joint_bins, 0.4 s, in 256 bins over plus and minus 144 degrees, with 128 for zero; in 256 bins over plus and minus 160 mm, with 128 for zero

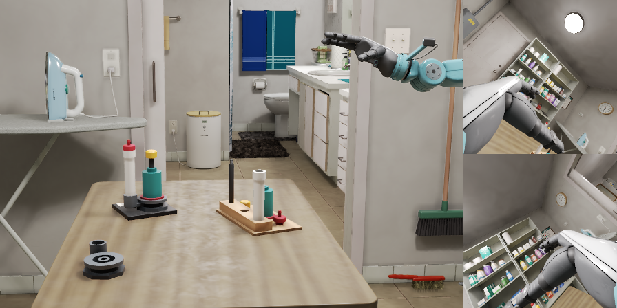R joints -11 13 -13 102 30 22 53, 466 -174 1071, 74 67 8, 61 -71 37, 96, tips 15 -12 123, 21 106 124, 4 106 125. L joints -42 35 20 90 -5 60 122, 273 396 1046, 48 -87 5, -83 -48 -28, 96, tips 15 12 123, 21 -106 124, 4 -106 125. Torso joints 444. Base. Camera 613 1395 1136, 7 -98 -20, -100 -7 0

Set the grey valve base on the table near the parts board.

128 128 128 128 128 128 128 255 128 128 128 128 128 128 128 128 128 129 128 128 127 128 128 128 255 128 128 128 128 128 128 128 128 128 128 134 132 128
